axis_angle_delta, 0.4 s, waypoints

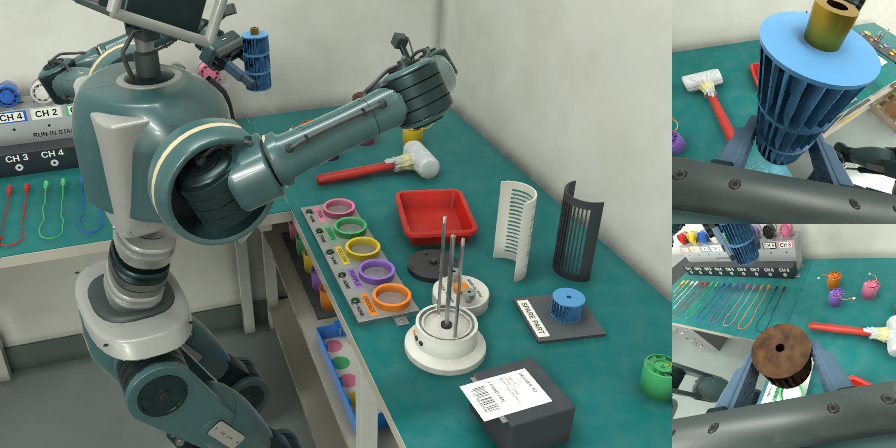R 479 87 310, -21 80 -56, 97 25 0, 57. L 348 360 308, 50 -67 -54, -80 -60 0, 56. Base. Camera -226 -1123 871, 39 76 -52, 88 -47 -2

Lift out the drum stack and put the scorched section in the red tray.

right position: 0.0 0.0 0.0; rotation: 0.72 -0.18 -0.67 0.1; gripper: 5.3
left position: 0.0 0.0 0.0; gripper: 5.1
base: -0.1 0.4 5.5
